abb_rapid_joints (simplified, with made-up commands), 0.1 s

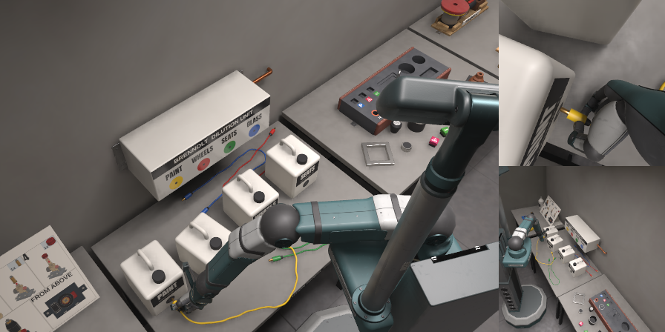R joints -78 83 71 4 161, 195 632 38, -2 84 -54, 15 -53 -84, 3, tips 20 34 105, 19 59 107, 6 45 62. Torso joints 824. Base. Camera -374 543 1469, 59 -15 -79, -25 -97 0
MoveAbsJ [-78.3,83.5,71.2,4.0,161.5], v10, fine, tool0;
g_MoveTo 2.8;
Set_thumb [19.6,34.2,105.3];
Set_index [18.6,58.9,107.1];
Set_middle [6.4,45.2,62.3];
Set_torso [823.8];
Set_base [0.0,0.0,0.0];

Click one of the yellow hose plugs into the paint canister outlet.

MoveAbsJ [-78.4,83.5,71.1,4.0,161.6], v10, fine, tool0;
g_MoveTo 0.0;
Set_thumb [20.5,44.2,100.3];
Set_index [20.1,47.9,102.1];
Set_middle [6.4,45.8,61.8];
